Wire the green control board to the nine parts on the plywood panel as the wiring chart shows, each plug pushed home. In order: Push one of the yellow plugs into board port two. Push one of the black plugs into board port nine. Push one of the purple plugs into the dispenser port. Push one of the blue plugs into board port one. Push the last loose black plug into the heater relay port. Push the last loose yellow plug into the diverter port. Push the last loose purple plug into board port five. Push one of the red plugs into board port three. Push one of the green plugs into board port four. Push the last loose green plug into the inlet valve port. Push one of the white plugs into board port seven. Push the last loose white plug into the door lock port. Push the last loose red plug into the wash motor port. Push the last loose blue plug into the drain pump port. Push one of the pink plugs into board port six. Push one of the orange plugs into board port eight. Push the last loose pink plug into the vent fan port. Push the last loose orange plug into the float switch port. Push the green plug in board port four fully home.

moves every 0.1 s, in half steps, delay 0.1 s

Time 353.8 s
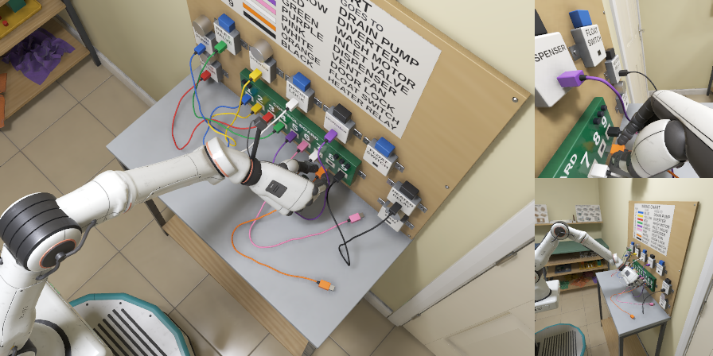C567 R526811384551570550568504427002t520550678i523584679m509564588r485561579l469560572e406709316

hold
hold
R502498501504502506500t502514496i502486496
R504498501509506510500t502515496
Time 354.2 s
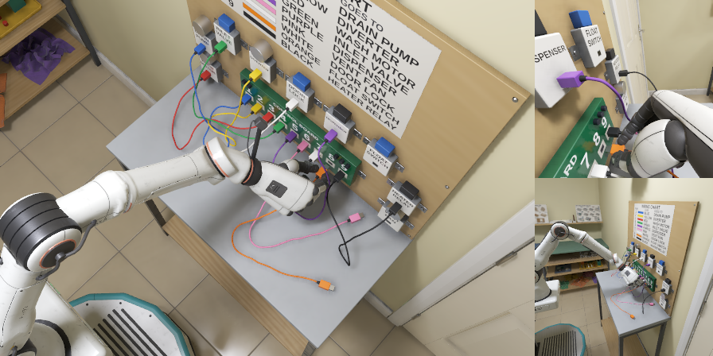C567 R526811384550570551568505427002t520550678i523584679m509564588r485561579l469560572e406709316

R504496501506504507500t502516495i502484495
R503498503t502519494i502482494
R504498506t502517495i502484495
R508498507t502515496i502485496
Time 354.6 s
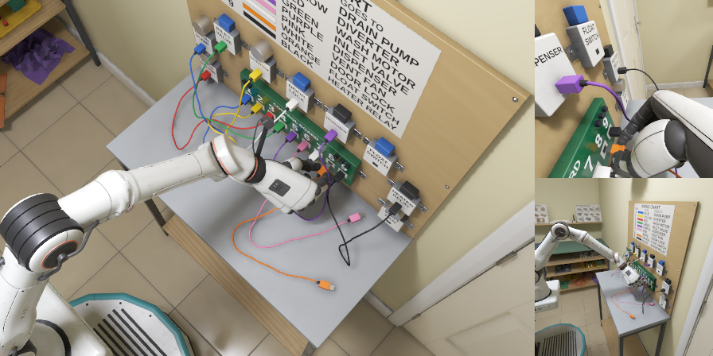C567 R527811385549570552566510425002t520551677i522584679m509564588r485561579l469560572e407710316

R505498504
hold
R500500500502500501500t503518495i503482494
R500500500t503520494i503480493
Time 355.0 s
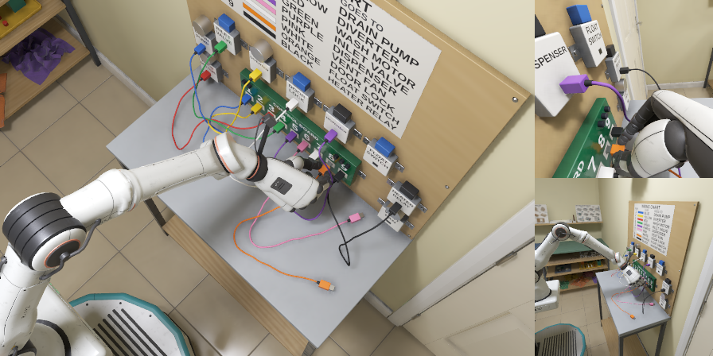C567 R528811386548570552566510425002t520551678i522584679m509564588r485561579l469560572e407711316

Rt503523493i504477492
R500498500t504527491i505474491
R504496506497502503500t504529490i505472490
R507494509493504506500i504472489
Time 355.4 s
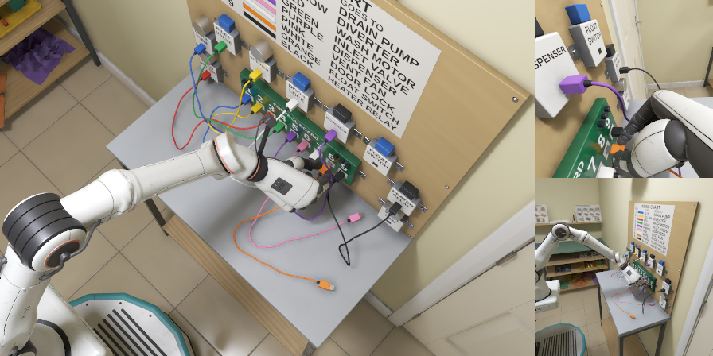C567 R528810386548571551565510425001t519552677i524584680m509564588r485561579l469560572e408711317

R505496510496504505500
R504500508
R505502510503504503500
R507502511505508504500
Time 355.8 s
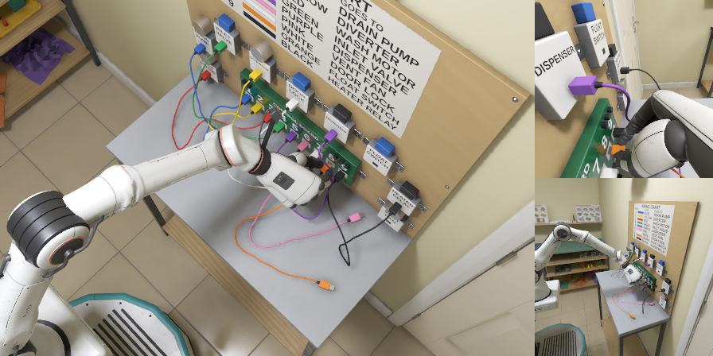C567 R529810387547573549563511423001t518552677i522584679m509564588r485561579l469560572e408712318

R508504514505510504500
R507504515505508504500
R506504517503506503500
R508506518504504501500
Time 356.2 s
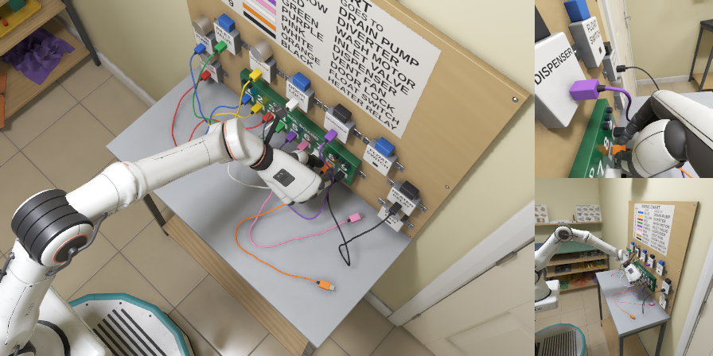C567 R530810388548573548556516419000t516553677i522585679m509564588r485561579l469560572e409714320

hold
hold
hold
R504506512500502500500
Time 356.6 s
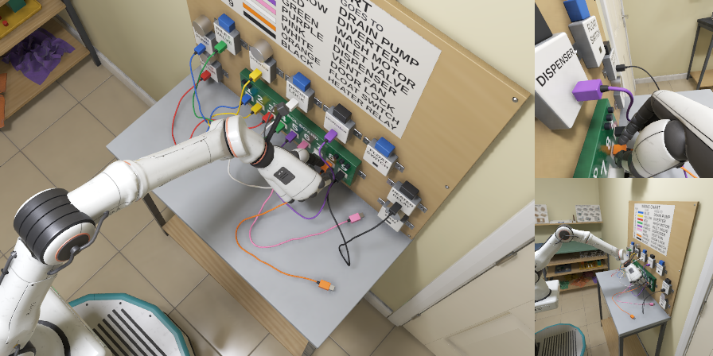C567 R530810389549573548555516418000t515554677i522585680m509564589r485561579l469560572e410715320

R502504511500506500500
R502506511502506501500
R502506511502504501500
R502506511
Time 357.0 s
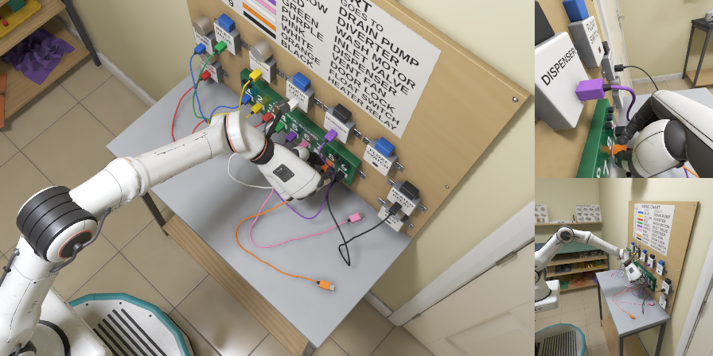C567 R530810389550573546552516416000t515554676i522585680m509564589r485561579l469560572e410716322

hold
R502506511501500498500
hold
hold
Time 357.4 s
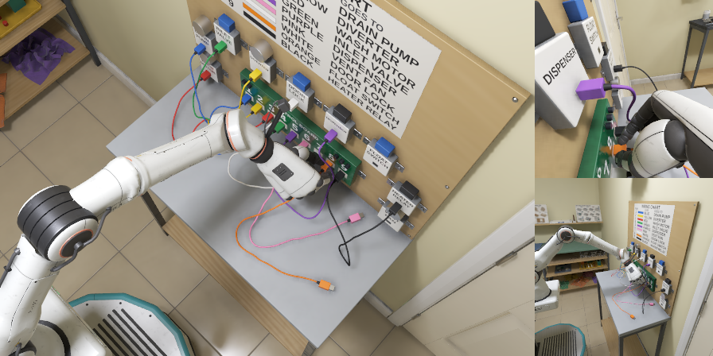C567 R530810389551573545551516415000t515554676i522586680m509564589r485561579l469560572e410716322

R499504502m500500501
R497500497t508516494i504479492m500500503r500499502l501499502
R497500497t506500499i501494497m499498510r500499506l502497507
R497498497t506489500i500506499m499499510r501495510l501497508
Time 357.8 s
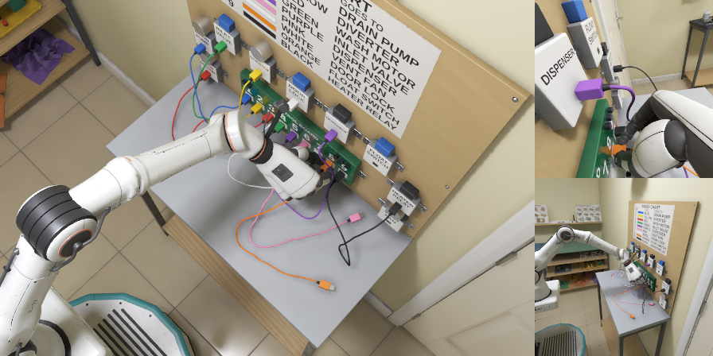C567 R530810389551573545551516416000t516553677i522585679m510564590r485560581l469559573e410716322

R496494499t506488500i499507499m500499507r500497511
R495490496t504488500i499508499m500500503
R487484489t502488501i499506500m500500503r500500503l500500502
R474480478499498497500t501491501i499505500m500500503r500500502l500500502
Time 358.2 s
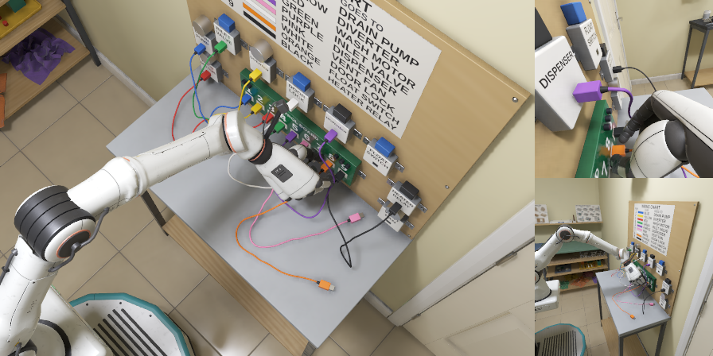C567 R529809388551573545552516416013t522543676i522592678m509562600r486557592l469556580e409715321

R455478466496490494500t499497500i499501500m500500503l500500502
R438478455493480491500t499502500i500498500m500500503l501500502
R426478447492476486500t499504500l501500502
R418478440492476486500m500500502
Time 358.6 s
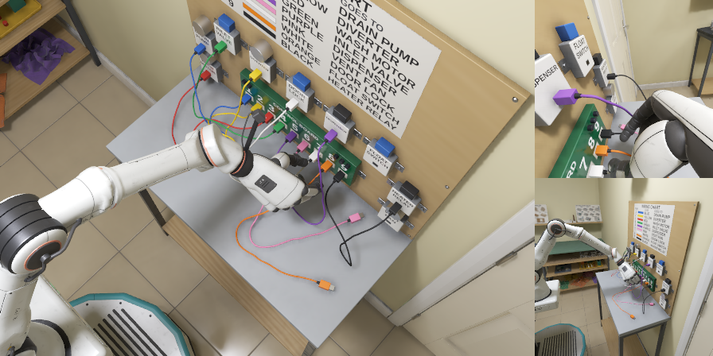C567 R518804380551572548561509421019t522538676i521594678m509562604r486557594l469556583e401706314

R421476432496480492500l500499501
R426472423499488497500
R438470415499494502500
R451474407499496502500
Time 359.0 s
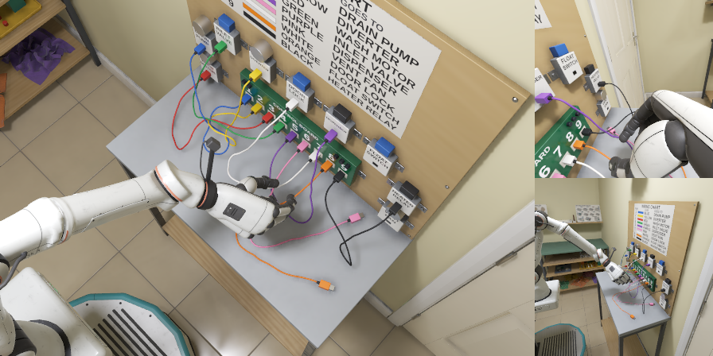C567 R501799365549570552571504429015t522541676i522593678m509562605r486557594l469555584e386694299

R489486402
R527498403499504502500
R559508411499508502500
R575514430499510502500
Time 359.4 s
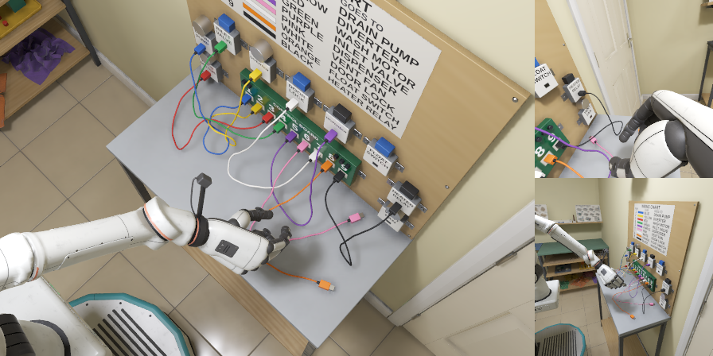C567 R503797342548570552571504429015t522541676i522593678m509562605r486557594l469555584e378690286

R589518473498514499500
R595516514498516499500
R591520547498518499500
R588524563499520497500
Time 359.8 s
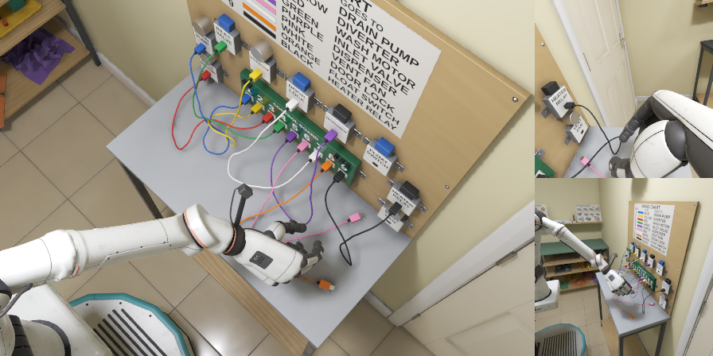C567 R523801343553571547563505423015t522541676i522593678m509562605r486557594l469555584e394696295

R578532572499520497500
R569538568501518498500
R554554556501516498500
R537570537501514498500
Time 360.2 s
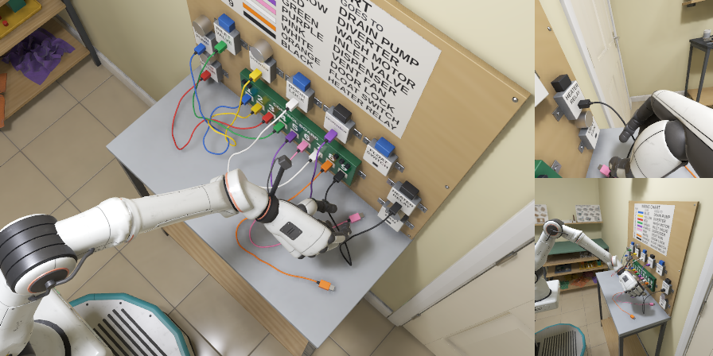C567 R539811356558571540553504415015t522541676i522593678m509562605r486557594l469555584e410709309

R524578522501510498500
R518576515501506498500
R514568509501504498500
R509556505t500505499i500495499m499500499r500501498l501500499
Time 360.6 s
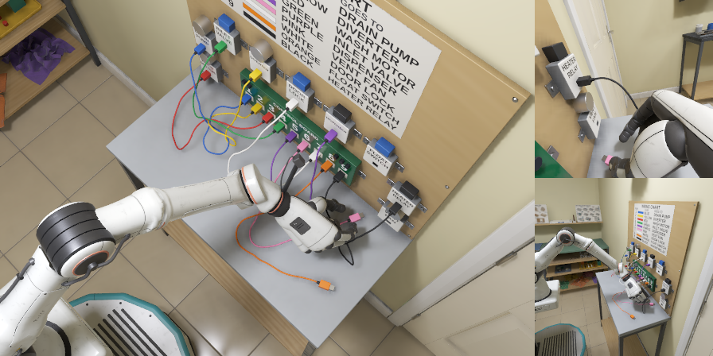C567 R544827360560571536548504412015t522541676i522593678m509562605r486557594l469555584e419720317

R503532503t500509498i501491498m500499495r500500496l501501496
Rt500501500i500499500m500500501r500501500l501500500
Rt499496501i499504501m500500503r500500502l500500502
hold
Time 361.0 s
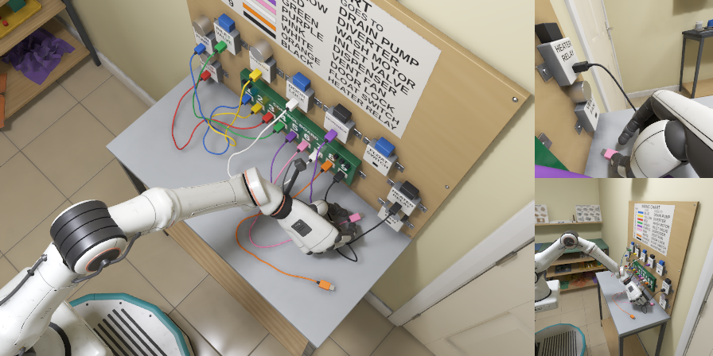C567 R544831360561571536548504412008t522546676i522588677m509561603r486557592l470556583e421723318

Rm499501503
hold
R502502501t500499500m500501501
R512506509501504498500
R520512514499508497500t500499500i500499500
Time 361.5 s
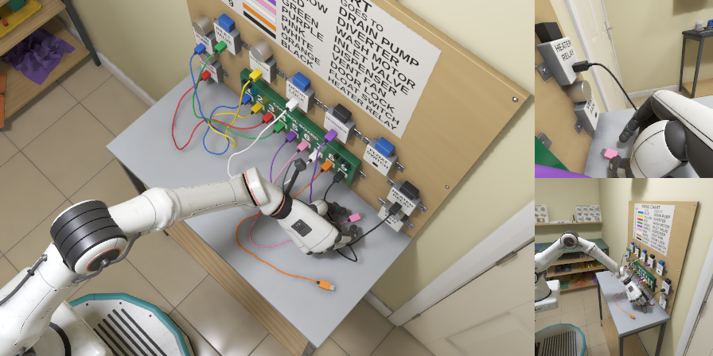C567 R545831360561571536548504412015t521541677i522593678m508562607r486557594l469556585e421723318

R517514513
R509514505501504498500
R502514501m500500499
R500514500
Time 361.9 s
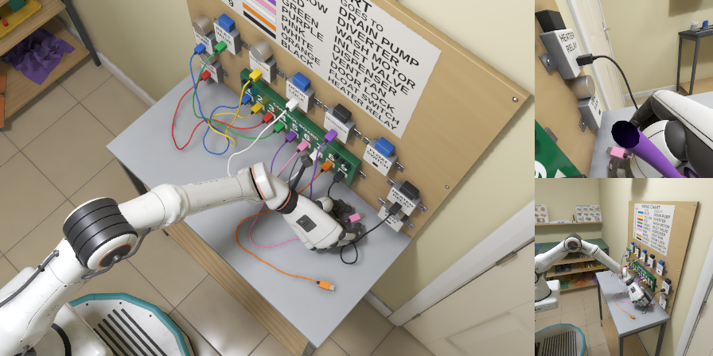C567 R548835363563570533544503410015t521540677i522592678m509562607r486557594l469556585e424729321

R500508500
R498502499
hold
hold
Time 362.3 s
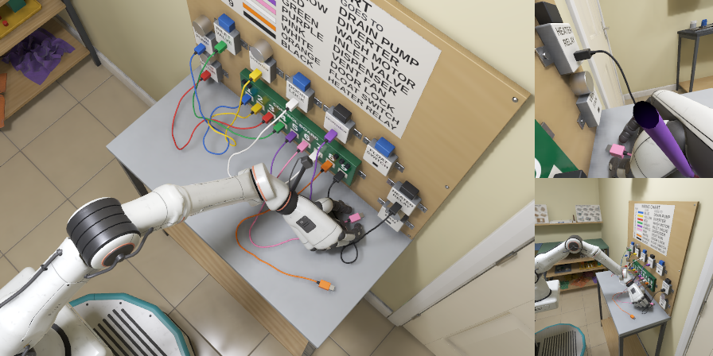C567 R548837363563570533544503410015t521540677i522592678m509562606r486557594l469556585e424730322

Rt500503500i499497500
Rt500505500i500495500
Ri500495500
Rt500505500i501494500
Rt500504500i501494500
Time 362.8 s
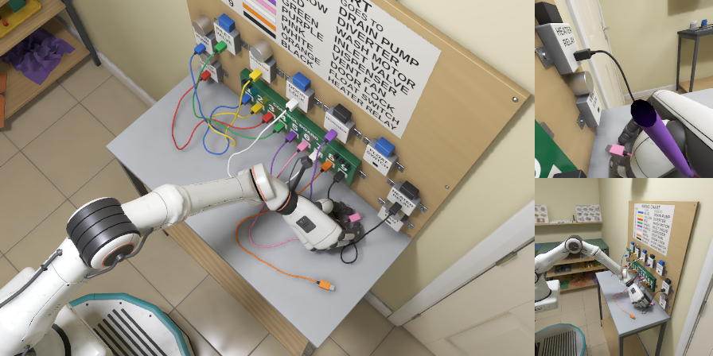C567 R548837363563570533544503410009t522545677i522588678m509562606r486557594l469556585e424730322

Rt499504500i500494500
Rt499504500i499499500
Rt500505499i501494498m500500499r500500499l501500499
Rt501512497i502487496m500500496r500500496l501500497
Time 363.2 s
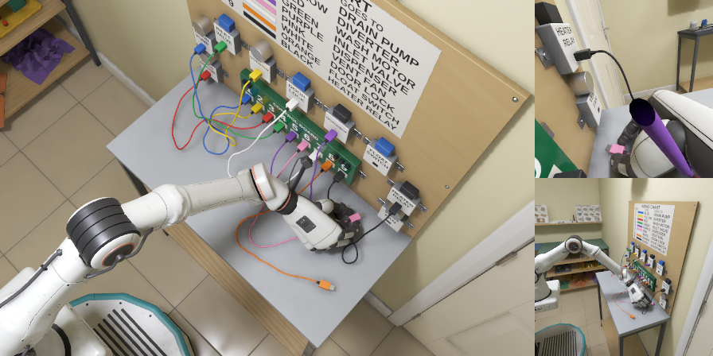C567 R548836363563570533544503410004t522547677i522584679m509562606r486557594l469556585e424730322

Rt501517495i503482494m500499495l501501496
Rm500500495r500500496l501501496
Rm500500495r500500496l501501496
Rm500500496r500500496
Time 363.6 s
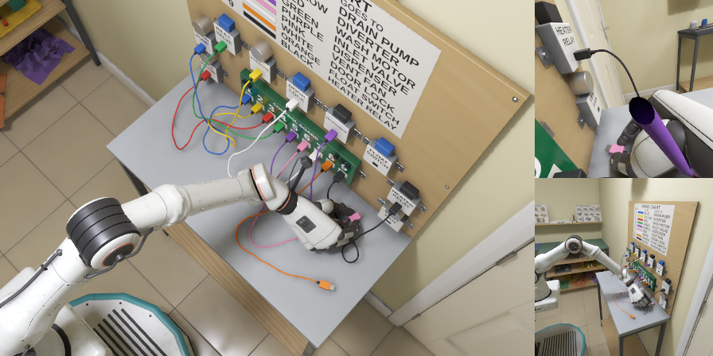C567 R548837363563570533544503410003t522548677i523582678m509562600r486557589l470557580e424730322

Rm500500496r500501496l500501497
Rm500500496r500501496l500501497
hold
Rm500500496r500501496l500501497
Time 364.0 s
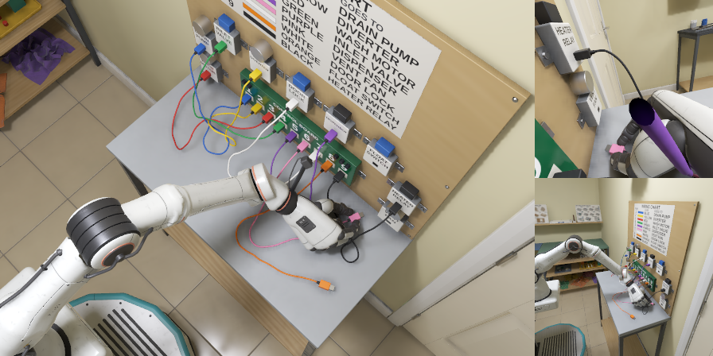C567 R548837363563570533544503410003t522548677i523582678m509563595r486558585l470558576e424730322

Rm500500496r499501496l500501497
hold
Rm500501497r499502498l500501498
R500496496500498500500t501518494i503482494
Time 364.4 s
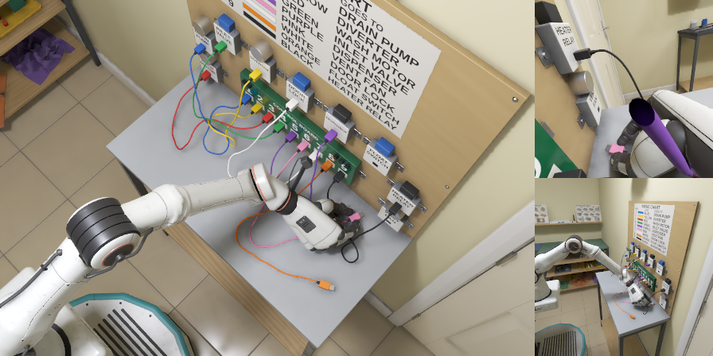C567 R548837363563570533544503410003t522548677i523582678m509563591r486558581l469559573e424730322

R501482485500492500500t501520493i503480493m500501498r500502499
R504466472500486500500t501517494i503483494r500502499
R515460459500476500500t501515496i502484495
R531462452498466499500t501513497i502486496
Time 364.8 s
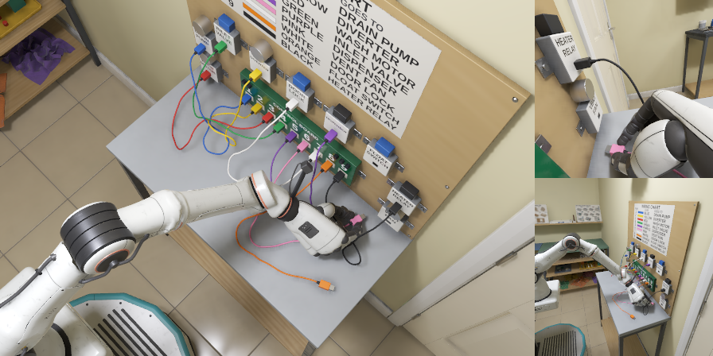C567 R549832359561570538551503414003t521549676i523582678m509564589r486561579l469560572e423726318

R544466444498462499500t501515496i502484495
R548468445500464500500t502517495i503482494
R544474463500474500500t502520494i503480493
R535482487500484500500i504479492
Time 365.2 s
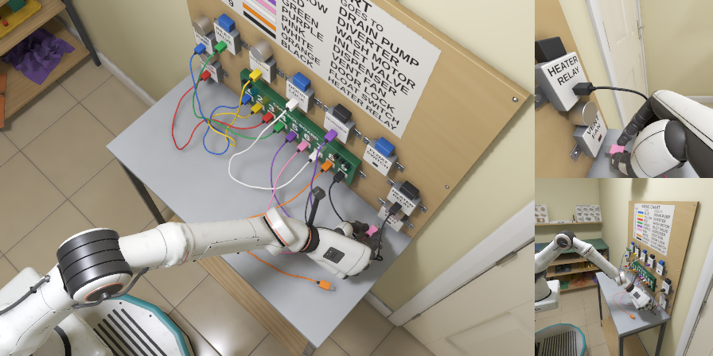C567 R559825349548571552573502431003t521549677i522582679m509564589r486561579l469560572e426720303

R520490499
hold
R500496500t502518495i502482494
Rt502512496i501488496
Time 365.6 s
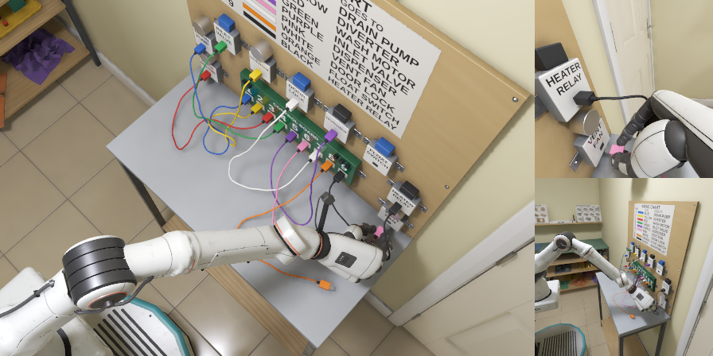C567 R562824349546571554575502434003t520549677i523582679m509564589r486561579l469560572e427721303

Rt502510497i501490497
Ri502489497
hold
hold
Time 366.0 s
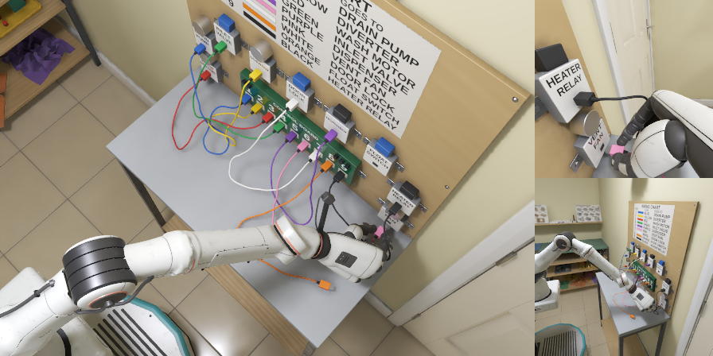C567 R562824349546570554575501434004t520548677i523582679m509564589r486561579l469560572e427721303

R497498501
hold
hold
hold
R500498500505508504500t502513497i502487496
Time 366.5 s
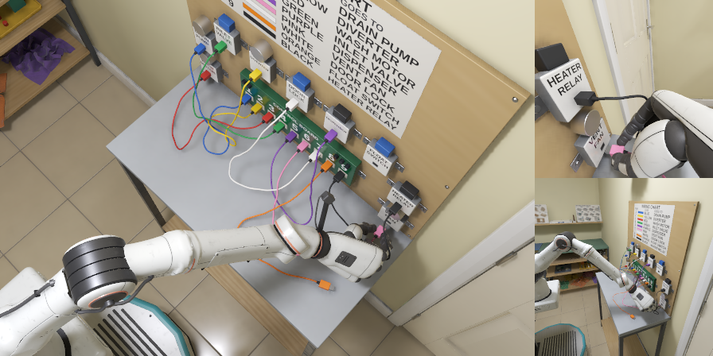C567 R562824349546570554575501434004t520548677i523582679m509564589r486561579l469560572e428721303

R503498503510516508500
R502498505506512507500t502514496i502486495
R502498505t502517495i502483494
R504498506t503519494i503481493
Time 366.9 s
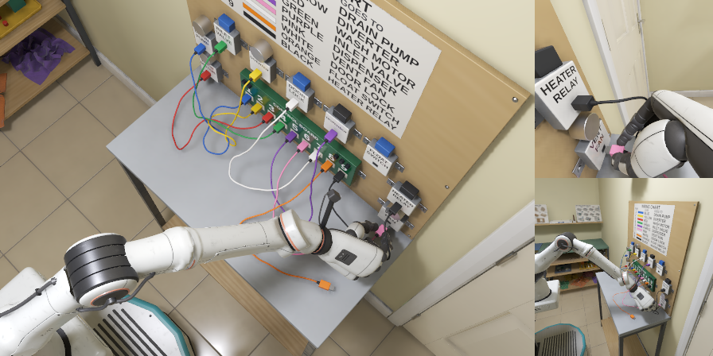C567 R563824350548570553569508428003t520548677i523582679m509564589r486561579l469560572e428722304

R505498508t502513496i502487496
hold
R502498505t503515496i502484495
Rt503518495i502482494
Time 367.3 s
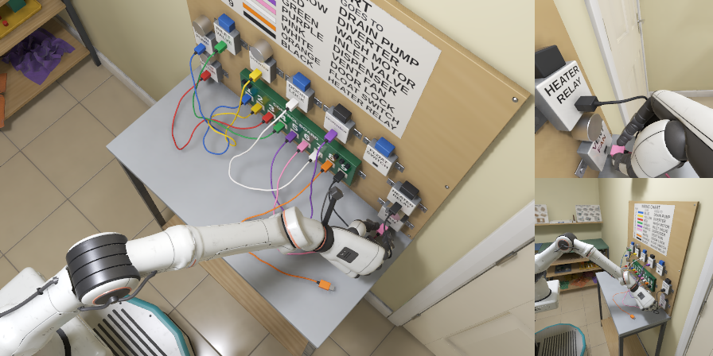C567 R564824350548570553569507428003t519548677i523582679m509564589r486561579l469560572e428723305

Rt504520494i503480493
Rt505523493i504478492
R499500502t505526491i505474490
R494500498
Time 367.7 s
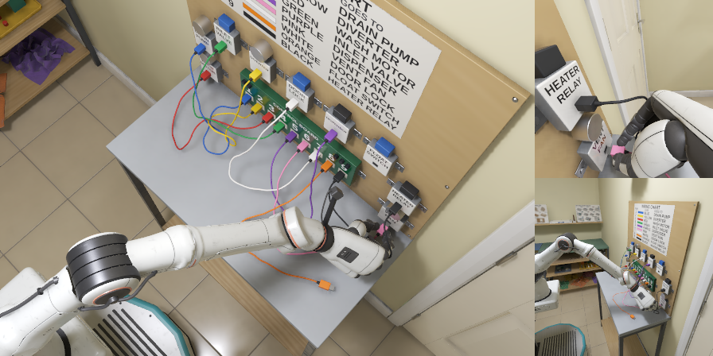C567 R564824350548570553569507428003t519549677i523582679m509564589r486561579l469560572e428723305

R493500495502500501500
R496496499506502502500
R500494500506502502500t504519495i500481493
R504494506t504512497i499487496
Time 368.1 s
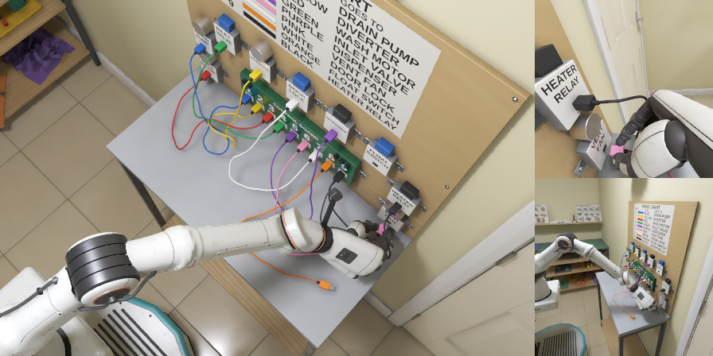C567 R563824350548570554568509428002t518549676i525581679m509564589r486561579l469560572e428722304

R506496507
R504498506t505516496i502485495
Rt506519495i503482494
Rt506521494i503479493
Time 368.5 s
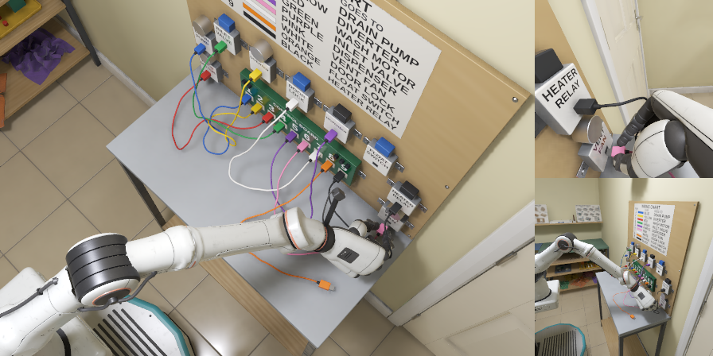C567 R564824350547569554568510427003t517548677i522581679m509564589r486561579l469560572e428723304

Rt507523493i504477492
R497500501t507527491i505474489
R490502492
R489502489
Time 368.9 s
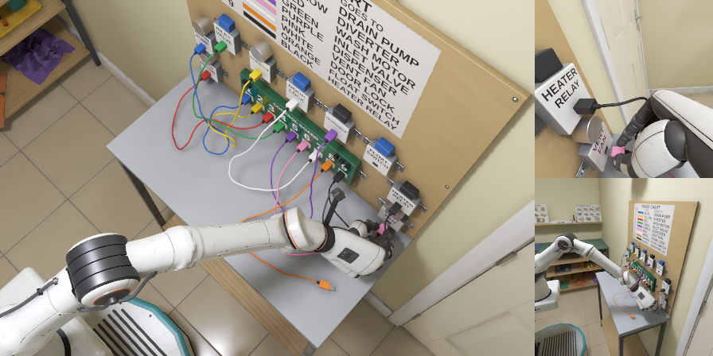C567 R564824350547569554568510427002t517549677i523581679m509564589r486561579l469560572e428723304

Rt506524492i502478491
Rt506522494i501481493
R496498499t506515496i501487496m500500499
Ri502487496
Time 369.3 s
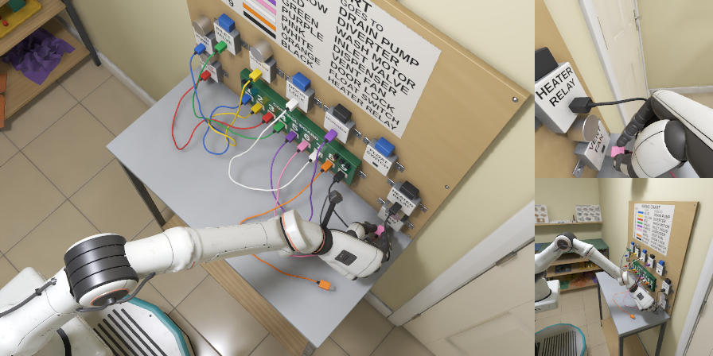C567 R563824349547569554568510427003t516548677i523580678m509564589r486561579l469560572e428722304

Rt506515496i502487496
hold
R498498499502500501500
hold
